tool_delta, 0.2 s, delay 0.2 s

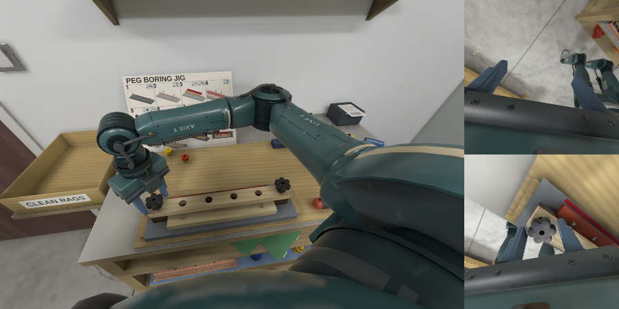R -199 392 259, 0 100 0, 54 0 84, 52. L -558 208 -189, 0 100 0, 81 0 59, 110. Base. Head -36 42. Camera 496, 0 67 74, 100 0 0

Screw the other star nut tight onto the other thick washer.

R500500500500500466500 L500500500 B500500500
